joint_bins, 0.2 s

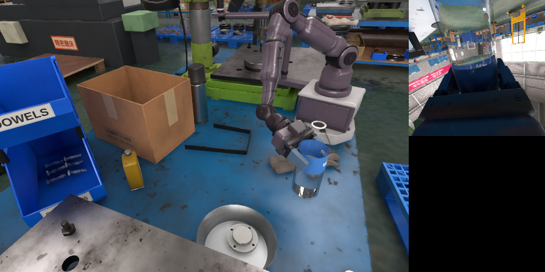R joints 38 54 31 105 69 52 -144, 447 72 179, 31 90 -31, -94 34 6, 69. Camera 976 161 591, -62 -53 -57, -62 78 -6

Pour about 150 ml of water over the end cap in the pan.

123 130 123 118 121 136 153 177
